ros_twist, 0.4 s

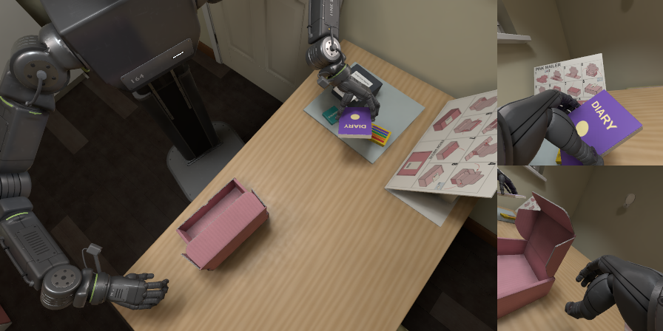R 523 -305 950, 6 37 -93, 78 56 28, 36, tips 13 15 105, 17 64 105, 3 63 105, -10 64 102, -23 66 92. L 476 383 973, 46 -24 -85, -70 -69 -18, 80, tips 12 9 104, 17 -84 105, 3 -84 106, -11 -85 102, -24 -80 90. Base. Camera 665 -51 1669, -34 14 -93, 57 82 -8

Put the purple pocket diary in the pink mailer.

right_twist: {linear: {x: 0.000, y: 0.000, z: 0.000}, angular: {x: 0.00, y: 0.00, z: 0.00}}
right_gripper: {position: 0.036}
right_thumb: {thumb_x: 0.000, thumb_y: 0.000, thumb_z: 0.000}
right_index: {index_x: 0.000, index_y: 0.000, index_z: 0.000}
right_middle: {middle_x: 0.000, middle_y: 0.000, middle_z: 0.000}
right_ring: {ring_x: 0.000, ring_y: 0.000, ring_z: 0.000}
right_little: {little_x: 0.000, little_y: 0.000, little_z: 0.000}
left_twist: {linear: {x: -0.028, y: -0.233, z: -0.001}, angular: {x: 0.05, y: -0.15, z: -0.70}}
left_gripper: {position: 0.066}
left_thumb: {thumb_x: 0.000, thumb_y: 0.000, thumb_z: 0.000}
left_index: {index_x: 0.000, index_y: 0.000, index_z: 0.000}
left_middle: {middle_x: 0.000, middle_y: 0.000, middle_z: 0.000}
left_ring: {ring_x: 0.000, ring_y: 0.000, ring_z: 0.000}
left_little: {little_x: 0.000, little_y: 0.000, little_z: 0.000}
cmd_vel: {linear: {x: 0.000, y: 0.000}, angular: {z: 0.000}}
